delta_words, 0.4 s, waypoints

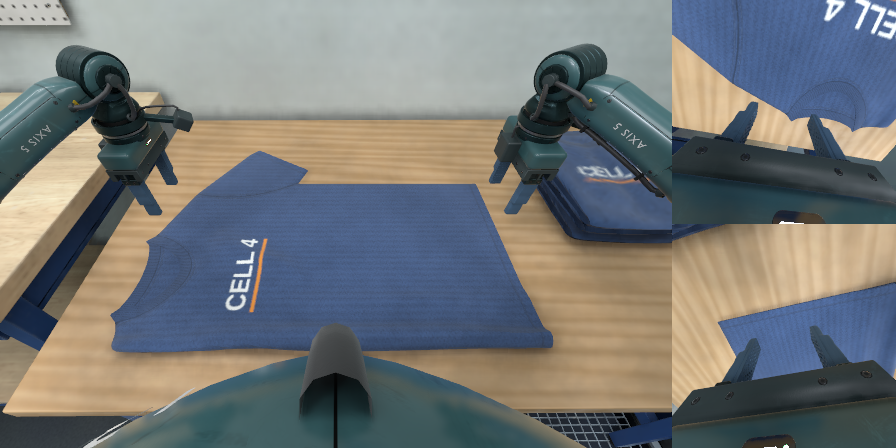R 305 378 419, 0 100 1, 0 1 -100, 70. L -314 379 417, 1 100 0, 0 0 -100, 70. Base. Head 0 48. Camera 1281, 0 74 67, 100 0 0

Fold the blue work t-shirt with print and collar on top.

R left 4 down 71 away 32 tipaway 0 L down 71 away 30 tipaway 0
